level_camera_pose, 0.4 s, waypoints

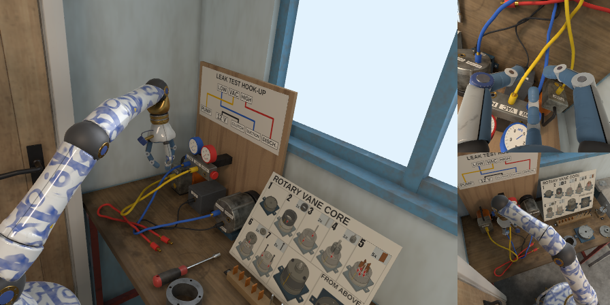R -168 513 999, 12 99 -2, -52 8 85, 33, tips 0 -24 146, 21 12 146, -21 12 147. Base. Camera 1536, 4 41 91, 99 -10 0
R458628500512599498448508585033t500500500i500500500m500500500 B500500500

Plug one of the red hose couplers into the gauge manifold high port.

R465633476516599499493502600033
